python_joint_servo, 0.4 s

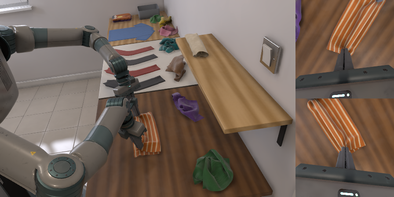R joints 69 32 -89 106 -117 70 25, 598 -75 797, 18 21 -96, 76 -65 0, 2. L joints 70 41 -90 108 -114 67 19, 599 150 797, 18 -21 -96, -76 -64 0, 2. Torso joints 708. Base. Camera 643 -810 1528, 2 83 -56, 99 -10 -11
right.servo_j([1.206, 0.567, -1.551, 1.842, -2.039, 1.229, 0.444])
right.gripper.move(0.002)
left.servo_j([1.219, 0.723, -1.570, 1.879, -1.996, 1.165, 0.335])
left.gripper.move(0.002)
torso.move(0.708)
base.move(0.000, 0.000, 0.000)

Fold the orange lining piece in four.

right.servo_j([1.187, 0.573, -1.560, 1.862, -2.065, 1.225, 0.463])
right.gripper.move(0.000)
left.servo_j([1.200, 0.728, -1.578, 1.896, -2.024, 1.158, 0.353])
left.gripper.move(0.000)
